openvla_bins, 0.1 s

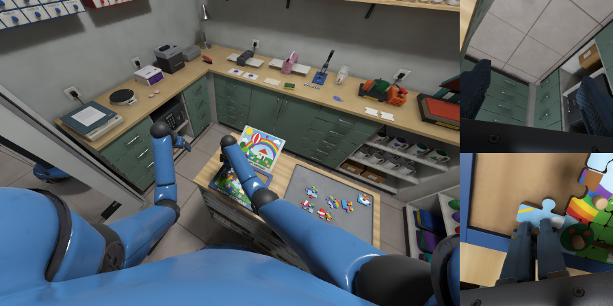R -7 84 899, 0 59 81, -5 81 -59, 10. L -270 -27 831, 4 28 96, -99 -10 7, 94. Base. Camera 822, 0 -59 -81

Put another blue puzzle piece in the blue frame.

128 129 130 128 128 128 1 128 128 128 128 128 128 255 128 128 128
